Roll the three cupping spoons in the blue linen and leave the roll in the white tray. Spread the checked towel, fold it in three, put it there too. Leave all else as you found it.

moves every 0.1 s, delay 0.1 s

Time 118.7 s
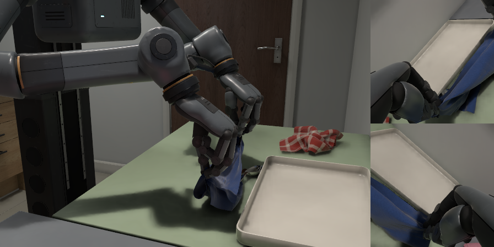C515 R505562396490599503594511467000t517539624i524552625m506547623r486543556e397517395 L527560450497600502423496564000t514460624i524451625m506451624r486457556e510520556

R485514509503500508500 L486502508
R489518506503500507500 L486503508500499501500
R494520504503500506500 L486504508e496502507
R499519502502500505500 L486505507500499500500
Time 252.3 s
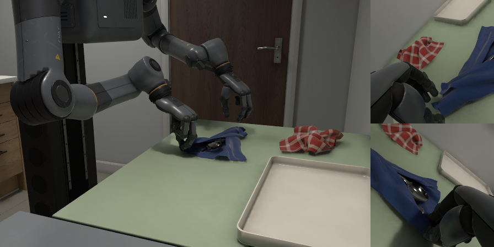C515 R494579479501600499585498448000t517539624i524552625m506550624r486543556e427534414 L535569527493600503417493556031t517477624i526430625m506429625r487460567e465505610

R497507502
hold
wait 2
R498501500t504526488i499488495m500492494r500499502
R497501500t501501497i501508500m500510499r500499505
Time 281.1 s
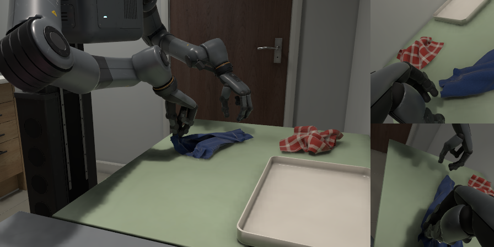C515 R490571486491600504582505556000t515542624i524550625m506550625r486543556e436512388 L535569526493600503417493556031t517477624i526430625m506429625r487460567e465506610

R513491493503498506500
R519489490504498508500
R522489488504498509500
R524493487504497510500e524472492
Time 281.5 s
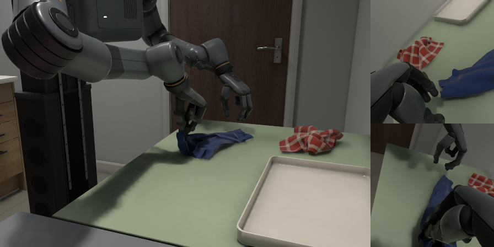C515 R496567482482598508580510559000t515542624i524550625m506550625r486543556e441506385 L535569526493600503417493556031t517477624i526430625m506429625r487460567e465506610

R525497486505497510500
R525501486505498510500
R524504487505498510500
R522508489505498509500
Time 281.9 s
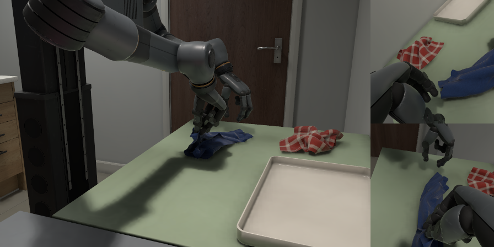C515 R507567476465592515575518564000t515542624i524550625m506550625r486543556e453494383 L535569526493600503417493556031t517477624i526430625m506429625r487460567e465506610

R520511490505499508500
R517512491504499507500
R516512491503499506500
R513513493503499505500
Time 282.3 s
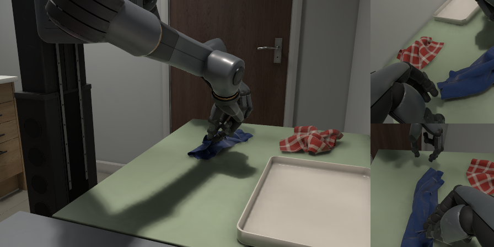C515 R515572472455587520572522566000t515542624i524550625m506550625r486543556e459493387 L535569526493600503417493556031t517477624i526430625m506429625r487460567e465506610

R510514494502500505500
R509514495501500504500
R508512496501500503500
R504507497
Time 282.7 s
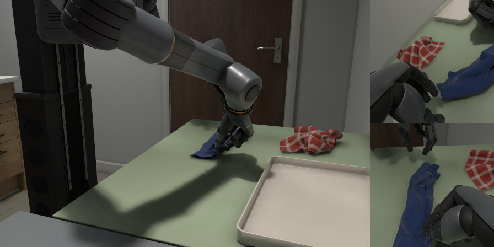C515 R519577470449583523570524567000t515542624i524550625m506550625r486543556e462496390 L535569526493600503417493556031t517477624i526430625m506429625r487460567e465506610

hold
hold
hold
hold
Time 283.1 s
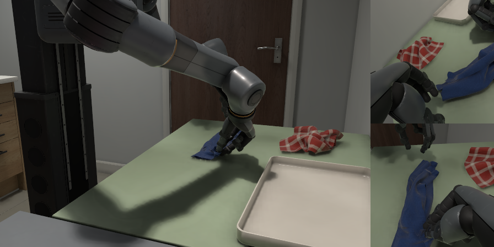C515 R519578469449583523570524567000t515542624i524550625m506550625r486543556e463497391 L535569526493600503417493556031t517477624i526430625m506429625r487460567e465506610

hold
hold
hold
hold
hold
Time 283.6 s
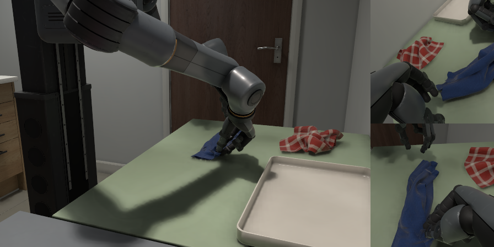C515 R519578469449583523570524567000t515542624i524550625m506550625r486543556e462497391 L535569526493600503417493556031t517477624i526430625m506429625r487460567e465506610

hold
hold
hold
hold
hold
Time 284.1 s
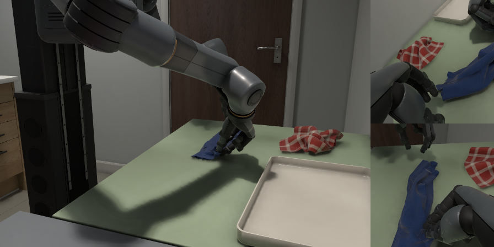C515 R519578469449583523570524567000t515542624i524550625m506550625r486543556e462497391 L535569526493600503417493556031t517477624i526430625m506429625r487460567e465506610

hold
hold
hold
hold
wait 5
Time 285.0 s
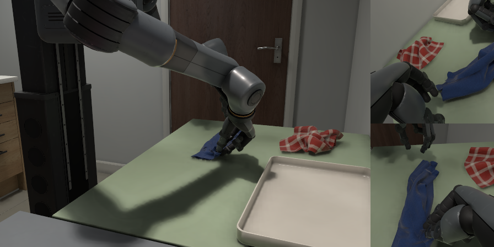C515 R519578469449583523570524567000t515542624i524550625m506550625r486543556e462497391 L535569526493600503417493556031t517477624i526430625m506429625r487460567e465506610

hold
hold
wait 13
Rt507538480i498479490m500483489 Lt500505500i500495500m500495500
Rt505521490i499493497m500494494r500499503 Lt500510500i501490500m500490500
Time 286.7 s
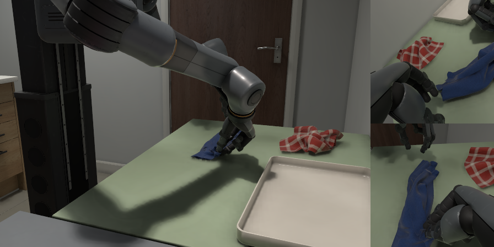C515 R519578469449583523570524567000t515542624i524551625m506551625r486543556e462497391 L535569526493600503417493556032t517477624i526429625m506429625r487460567e465506610

Rt502497498i501508500m500509498r500498508 Lt500512500i501488500m500488500
Rt502485499i501514500m500516499r500499507
Rt502481500i502516500m500516500r500499506
Ri501513499m500511501r500499504
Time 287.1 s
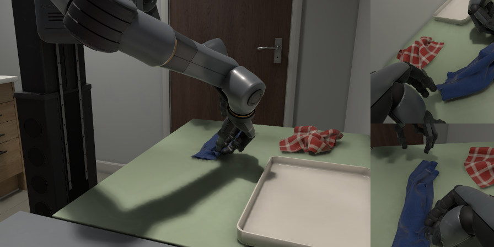C515 R519578469449583523570524567008t517536623i525560625m506561624r487541563e462497391 L535569526493600503417493556054t517488624i527418625m506417625r487460567e465506610

Rt500493501i501505500m500503501r500499503
Rt500499500
R501499499t500501500
R505495498500501501500i500499500
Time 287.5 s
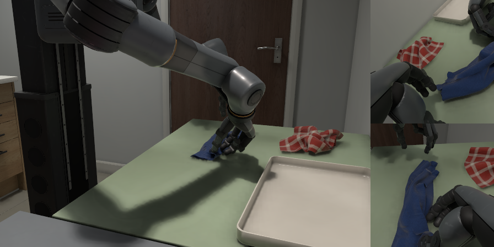C515 R519578469449583523570524567026t517525623i525568625m506568625r487540567e462497391 L535569526493600503417493556056t517489624i527417625m506417625r487460567e465506610

R507491497498504500500
R505488497495507498500e501486493
R502487497493509497500 L501499499500501500500
R500486498491511496500 L503498498500503499500
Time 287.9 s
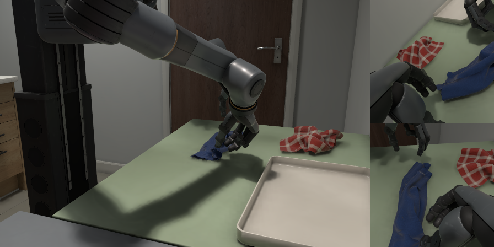C515 R522573468453586522576527558025t517526623i525568625m506567625r487540567e463492388 L535569526493600503418493556056t517489624i527417625m506417625r487460567e465505610

R497487498490513495500 L505498496499506498500
R495488499490514494500 L508497493498510498500
R493491501491514493500 L510496491498512498500
R491495502492514493500 L511495491498512497500
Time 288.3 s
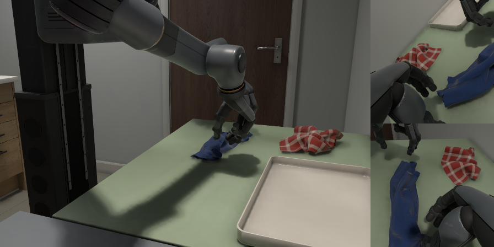C515 R520568467465592517589527537025t517526623i525567625m506567625r487540567e458490384 L539568523497600502426496567056t517489624i527417625m506417625r487460567e471503611

R489498502493515493500 L510496492498511497500
R488498504494515493500 L507497494499508498500
R487499504494515492500 L504498497499505499500
R487499504493515492500 L502499499
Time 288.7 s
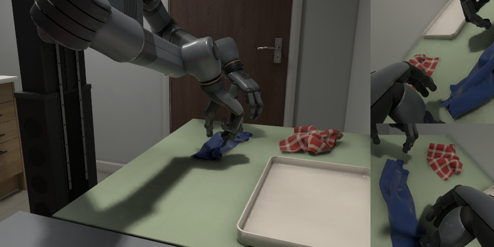C515 R515567468478597513597520513025t517526623i525567625m506567625r487540567e452497384 L542567521500600500435500576056t517489624i527417625m506417625r487460567e476500611

R487500504493515493500e494517507
R488500504494515493500e497517509
R488500504494515493500e497519511
R488500504493515493500
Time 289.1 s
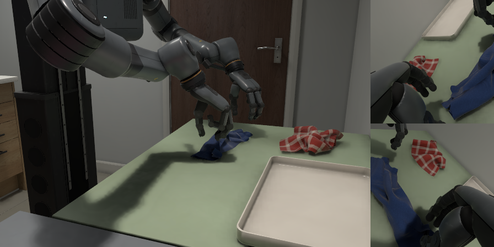C515 R510567470491599507599509489025t517526623i525567625m506567625r487540567e449505388 L542567521500600500435500576056t517489624i527417625m506417625r487460567e477500611

R489499503494513493500
R491500503495510495500
R494500502497506497500
hold
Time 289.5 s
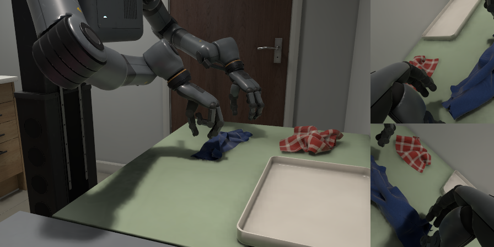C515 R507567471500600501597501474025t517526623i525567625m506567625r487540567e449511392 L542566521500600500435500576056t517489624i527417625m506417625r487460567e477500611

R500500500499501500500
hold
R500500500
R499502500t500496500i500504500m500505500 L500501499t500499500i500501500m500501500
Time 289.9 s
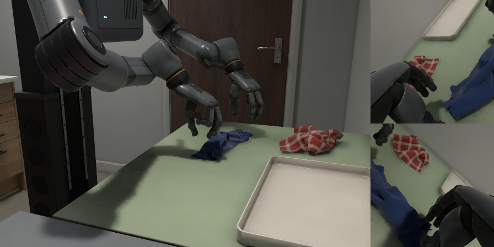C515 R507567471500600500596500472025t517526623i525567625m506567625r487540567e449512393 L542566521500600500435500576056t517489624i527417625m506417625r487460567e476500611

R499506500500501500500t500492500i501508500m500508500 L499504498500496500500
R498511500500502499500 L499508498500492500500
R496517501500504499500 L498514497501488500500
R496520501500505499500e497508506 L498517495501485500500
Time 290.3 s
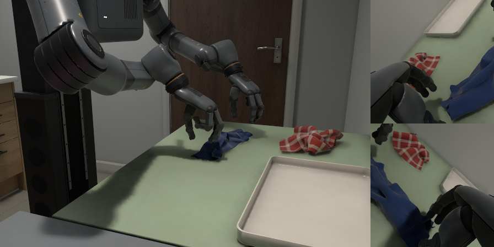C515 R506572471501600499595499469040t517519623i526575625m506575625r487540567e448515395 L542570520500600500427500569054t517488624i527418625m506418625r487460567e473507608

R497519500500504499500e498506505 L498517496500484500500
R498515500500503499500e498505504 L498516496500485500500
R498511501 L498515497501489500500
R499508500 L499513498500493500500
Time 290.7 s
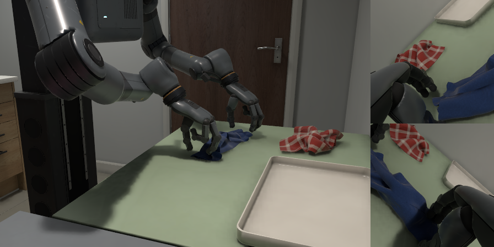C515 R505579471502600499593498465041t517518623i526575625m506575625r487540567e447517397 L541577518499600501414499552054t517488624i527418625m506418625r487460567e465518600

R500507500 L499511499500497500500
R500506500 L500508500
hold
L500501499
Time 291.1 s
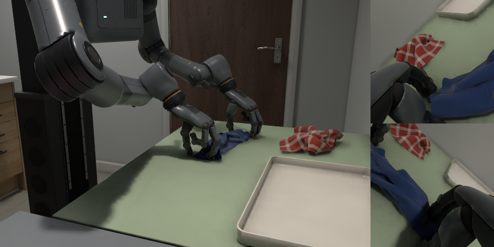C515 R505581471503600499593497465041t517518623i526575625m506575625r487540567e447517397 L541581518499600501413499549054t517488624i527418625m506418625r487460567e464520598

Ri500500499
Rm500501500 L500500500
hold
R500502500 L500502500
R500503500 L500504500m500500499
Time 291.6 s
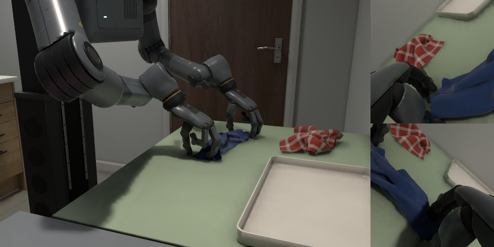C515 R505581471503600499593497465041t517518623i526576624m506575624r487540567e447517397 L541581518500600501413499549054t517488624i527418625m506418625r487460567e464520598

L500505500
Ri500500501
R500503500
hold
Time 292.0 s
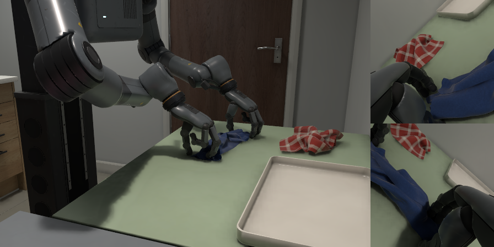C515 R505581471503600499593497465041t517518623i526576625m506575624r487540567e447517398 L541581518500600500413500549054t516489623i527418625m506418624r487460567e464520598

hold
Lt501500500
Rt500504500i500495500m500496500 Lt500495500i500504500m500504500
R501504499 L499504501i500505500
R502503499i499494500m500495500 L498504502m500504500
R502503499t500504500i499494500m500496500 L498505502t501495500i500505500m500504500
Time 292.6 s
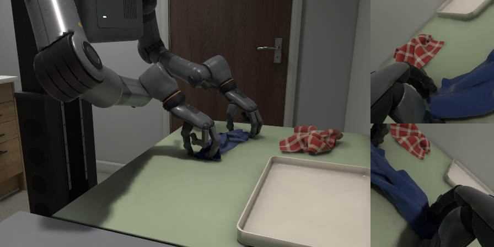C515 R505581471503600499593497465035t517521623i526572625m506572624r487540567e447517397 L541581518500600500413500549049t516487624i527421625m506421624r487460567e464520598

R502503499t500504500i499494500m500496500 Lt501495500i500505500m500504501
R502504498i499494499m500496500 L498504502m500504501
R502504498t500503500i499494499m500496500 Li500505500m500504500
R502503498t500504500i499494500m500496500 L498504502t500495500i500505500m500505500
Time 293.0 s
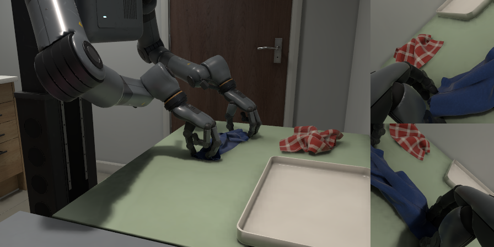C515 R506581471503600500594497465027t517524623i525567624m506567624r487540567e447517397 L540581518500600500413500549042t517484624i526425625m506425625r487460567e463520599

R503503498m500496500 Li500505500m500505500
Rt500505500i500496500m500496500 L498505502t500496500i500505500m500505500
R502504498t500504500i499495500m500496501 Lt500495500i499505500m500505500
R503504498t500505500i499495500m500496501 L498504502t500495500i499506500m500505500
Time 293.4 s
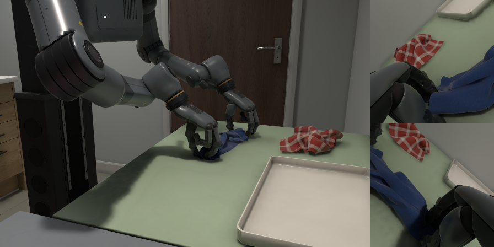C515 R507581471503600500594497465019t517527624i525563625m506562624r487540567e447517397 L540581518500600500413500549036t517482624i526428625m506431625r487460567e463520599

Rt500505500i500495500m500496500 L498504502t500495500m500505500
R502504498t500506500i499494500m500495500 L498505502t500494500i499506500m500505500
R502504498t500506500i499494500m500495500 Lt500494500i499506500m500505500
Rt500506499i499494499m500495500 L498504502t500494500i499507500m500505500
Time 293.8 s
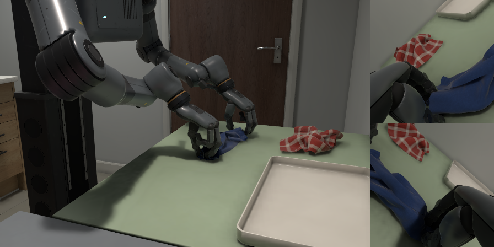C515 R508581470503600500593497465008t516532624i524556625m506556625r487540567e448517397 L539581519500600500413500549025t516477624i525433625m506438625r487460567e462519599

Rt500507499i499493499m500495500 Lt500494500i499508499m500505500
Rt501507499i500495499m500495500 L498505502t500494500i499508499m500505500
Rt501502500i500498500m500495500 Lt500494500i499508499m500505500
Rt501503499i500498499 L499504502t500494500i499506500m500505500
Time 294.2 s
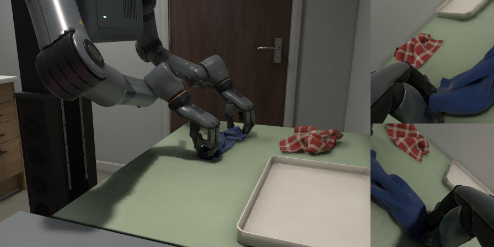C515 R509581470503600499593497465004t516533624i524553625m506552625r487540567e448517397 L538581519499600500413499549012t516471624i525441625m506444625r487460567e461519600

Rt502516495i499491497m500494497r500500499 Lt501494500i500505500m500505500
Rt503530488i499483493m500488492r500500497 Lt500493500i499506500m500506500
R499504500t506541479i498477489m500483488 Lt500492499i499506499m500506499
Rr500500497 Lt500490499i499507499
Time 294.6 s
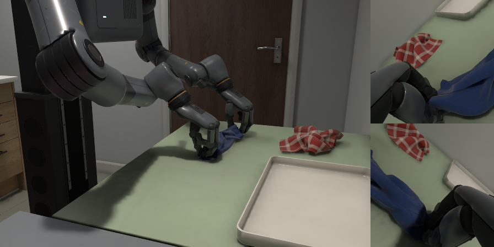C515 R508581470503600499593497465000t517534624i524551625m506549624r487540564e448517397 L538581519499600501413499549004t516469625i524447625m506450625r487460567e461519600

Rm500484490r500500497 Lt500489499m500503500
Rt506539480i498479490r500500497
Rr500500497 Li500502499m500501499
Rt506540480r500500497 Lt502479493i499510496m500508495r500500499
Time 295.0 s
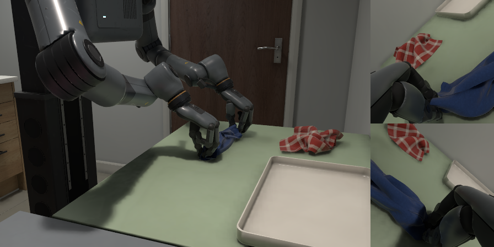C515 R508581470503600499593497465000t517535624i524551625m506550624r487540561e448517397 L538581519499600501413499549000t516466626i524449625m506451625r487460567e461519600

Rm500483490 L501505501t505465485i499517492m500514491r500500497
Ri498479490r500501498 Lt507454476i498522489m500519488
Rr500501498 Lr500500497
Lr500500497
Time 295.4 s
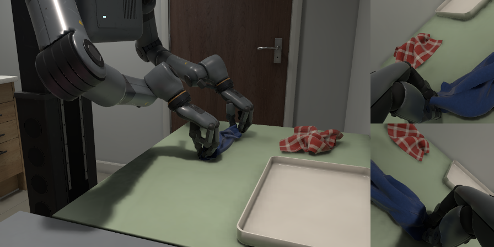C515 R508581470503600500593497465000t517535624i524550625m506550624r487541558e448517397 L538581519499600501413499549000t515464625i524450625m506452624r487460564e461519600

R501500499500500502500r500501499 L501500501501500501500r500500497
R502494498501500504500t506541479r500501499 L501494501501501503500r500500497
R504488498502500506500 L501487501502501504500r500500497
R504483498503500507500r500501499 L500483501502501505500
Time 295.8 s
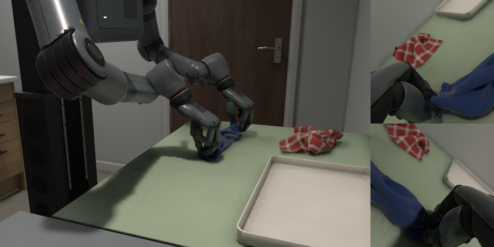C515 R509578470497600501593503465000t516535624i524550625m506550624r487542557e448516396 L538578520496600502413495550000t515464625i524451625m506452624r487460560e464518601

R504481498503500507500 L500482500502502506500r500499498
R504481498502500507500 L501482500502502506500r500499498
R504483498502500507500i498479489e508491496 L501483501502502505500
R503486498502500506500 L501485500502501505500r500499499
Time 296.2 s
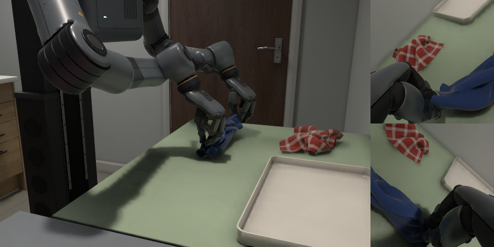C515 R510571469488599505593513465000t516535624i524550625m506550624r486543556e450514395 L538571520488599505415487552000t515464625i524451625m506452624r487459558e469515602

R502491499501500504500 L500490500502501503500
Lr500499499
Rm500482489 Lr500499499
hold
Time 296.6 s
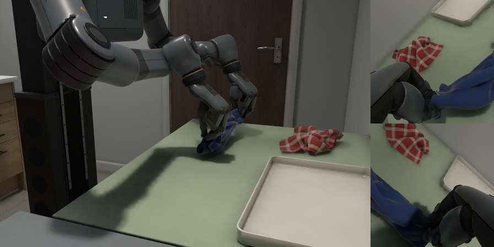C515 R511568469483598507592518465000t516535624i524551625m506550624r486543556e452511394 L538568520485599508416483552000t515464625i524451625m506452624r486458557e473514603

hold
R502493492 L502493493
R504485483 L503486485
R506481476 L505481477500501500500
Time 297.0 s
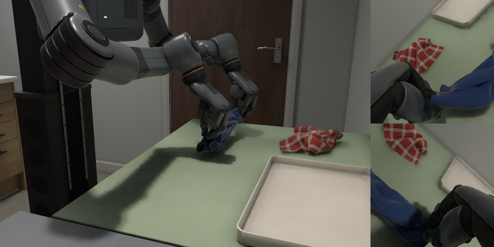C515 R512565465483598506592518465000t516535624i524551625m506550624r486543556e451509392 L539565517485599507416483552000t515464625i524451625m506452624r486457556e475515601

R508480471 L506480471
R510483467 L508483467500501499500
R511489463e486478480 L509488464499501499500
R511495460499500500500e484478481 L509494461499502500500
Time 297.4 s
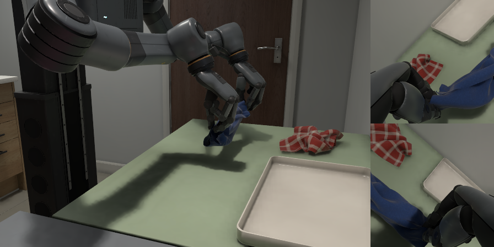C515 R515558453483598507592518465000t516535624i524551625m506550624r486543556e447504386 L542558505486599507417484553000t515464625i524451625m506452624r486457556e483519594

R511498459499500499500e483480484 L509498459
R512500458 L509499458499501500500
R512500458 L509499459499501499500
R512499458 L510500459499501499500
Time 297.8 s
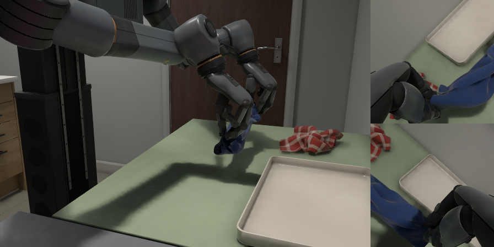C515 R521557433484599506592517465000t516535624i524551625m506550624r486543556e438493377 L546557484486599507418485555000t514464625i524451625m506452624r486457556e497525576

R511499458500500499500 L510500459499501499500
R512500458 L509499459499502500500
R512500458 L509499459
R512499458499500499500e495485495 L509500459499501499500
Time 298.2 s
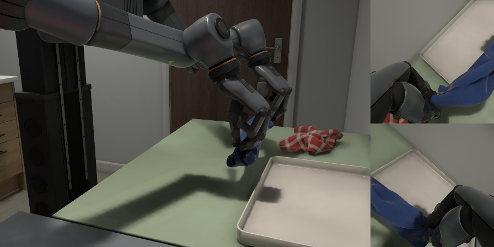C515 R526557414485599506592516465000t516535624i524551625m506550624r486543556e433487374 L550557466486599507419485557000t514464625i524451625m506452624r486457556e505525559

R512499458 L509500459499501499500
R512499459 L509500460
R512500460 L509500461499501499500
R510505463 L508506465499502500500
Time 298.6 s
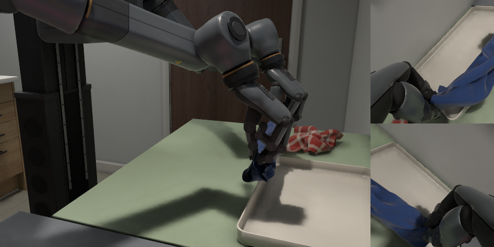C515 R531557396486599505592515465000t516535624i524551625m506550624r486543556e432482373 L554558448487599506420486558000t514464625i524451625m506452624r486457556e510523543

R508512469 L508513472
R506519479500500501500 L505520482500500501500
R504523489 L503523490500500502500
R503523495501500501500 L503523495
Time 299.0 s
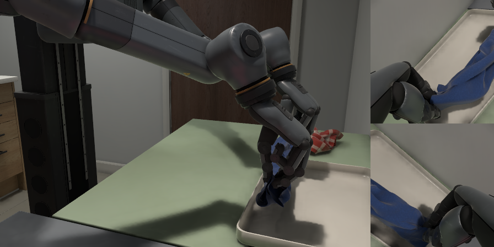C515 R534565385484599506592517465000t516535624i524551625m506550624r486543556e433485374 L556565439485599507421484559000t514464625i524451625m506452624r486457556e510521534

R503521496501500502500 L503521498500500501500
R503518497 L502519499500500502500
R502516499500500502500 L502516499500500502500e501499496
R502515499501500502500 L502514499501500501500e504496497
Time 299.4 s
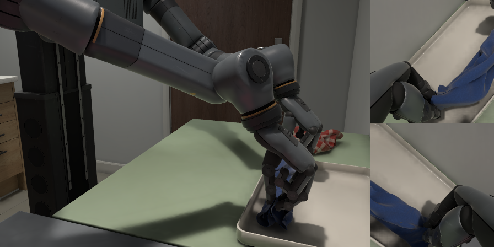C515 R535574384481598507592520465000t516535624i524551625m506550624r486543556e437489376 L557574438482598507422481559000t514464625i524451625m506452624r486457556e510521531

R502512500 L503512500501500501500e505496498
R501507500 L502507500500500501500e503498499
Le501499500
hold
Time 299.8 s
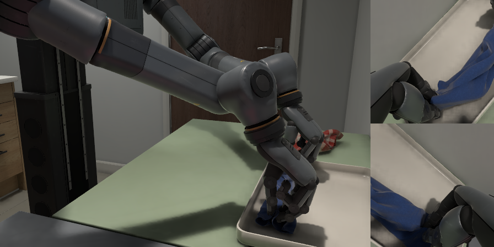C515 R535577384481598508592521466000t516535624i524551625m506550624r486543556e438491377 L558577437481598508422480559000t514464625i524451625m506452624r486457556e511520531

hold
R500500500500500501500t506540480i498479490m500483489
Rt504530487i499487494m500490493r500499502
Rt501509496i501506500m500505498r500499505
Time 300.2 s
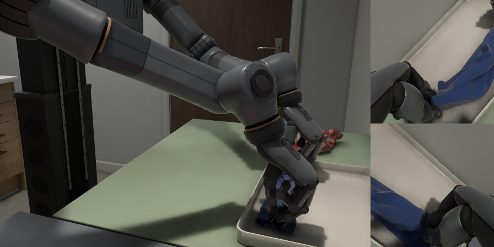C515 R535577384480598508591522466000t516535624i524551625m506550624r486542556e439491377 L558577437481598508422480559000t514464625i524451625m506452624r486457556e511520531

Rt500494499i501513500m500515500r500498509
Rt500491500i502516501m500516501r500499508
Rt500487501i501514499m500514501
Rt500493501i501506500m500506501r500500503
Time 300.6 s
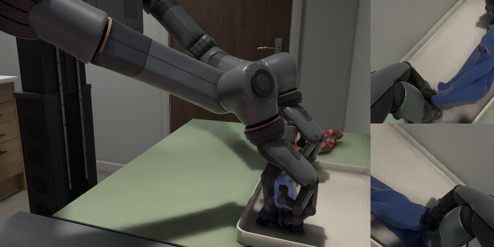C515 R535577384480598508591522466017t517531623i525564625m506564624r487541565e439491377 L558577437481598508422480559000t514464625i524451625m506452624r486457556e511520531

Rt500498500i500501499m500501500
R500498500
R500492499i500499500
R499484499m500499500
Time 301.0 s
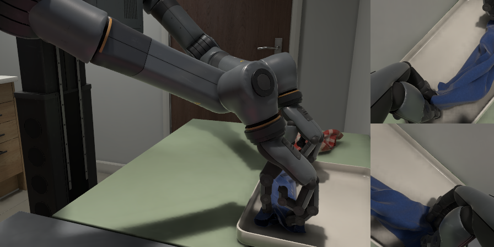C515 R535576384480598508591522466024t517527623i525567624m506567625r487541567e438490377 L558577437481598508422480559000t514464625i524451625m506452624r486457556e511520531

R499479500500497499500e496485494
R499478502500493499500
R500484505500489498500
R502492509501485497500
